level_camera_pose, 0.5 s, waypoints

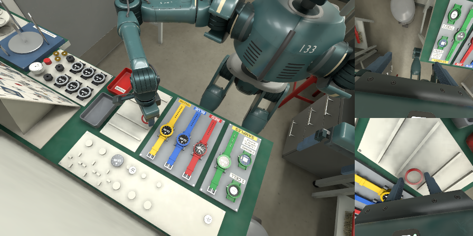R -56 609 322, 0 100 1, -44 -1 90, 54. L 428 443 132, 0 100 0, -86 0 51, 110. Base. Camera 622, 8 88 46, 100 -9 0
R486652330500600501456499590054 L607611283500600500414500551110 B500500500

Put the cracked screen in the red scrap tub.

R498642323500600501456499590045
